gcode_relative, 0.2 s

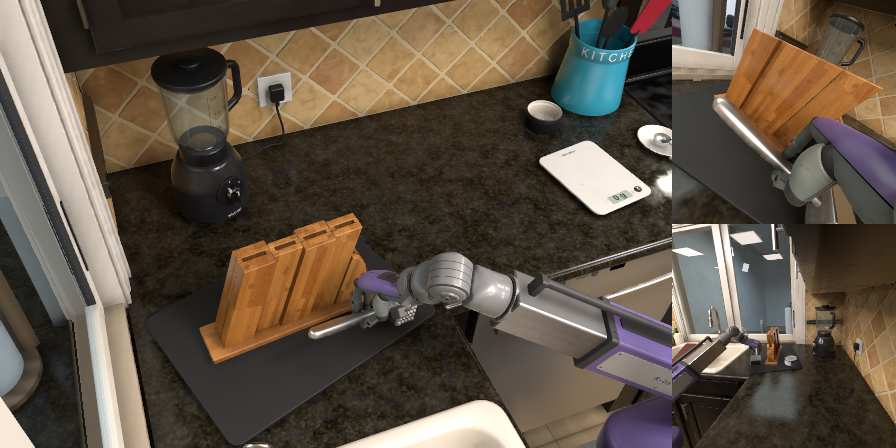R 377 641 79, -2 30 -95, 92 37 10, 4, tips 15 37 121, 18 58 122, 5 54 121, -12 55 119, -27 55 107. Camera -325 940 1116, 66 -23 -72, -34 -94 0

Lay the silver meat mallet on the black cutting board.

G91 G1 X-9.5 Y47.8 Z7.1 A0.2 B0.0 C-1.8 S0.0
